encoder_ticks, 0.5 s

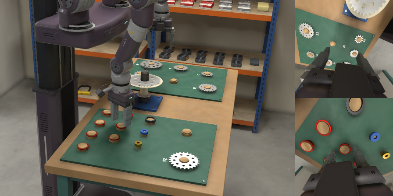R joints 14 51 43 110 0 -25 -78, 256 -236 35, 1 0 -100, 90 -43 1, 57. L joints 6 13 39 131 -1 -4 -84, 264 211 197, 1 0 -100, -98 -20 -1, 88. Torso joints 912. Base. Camera 774 -1560 793, -27 86 -42, 95 32 4
2203,2632,2538,3302,2044,1764,1160,57,2122,2194,2494,3540,2036,2006,1094,88,912,0,0,2048

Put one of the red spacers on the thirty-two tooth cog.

2195,2667,2538,3266,2050,1765,1163,57,2122,2193,2493,3541,2036,2007,1093,88,912,0,0,2048
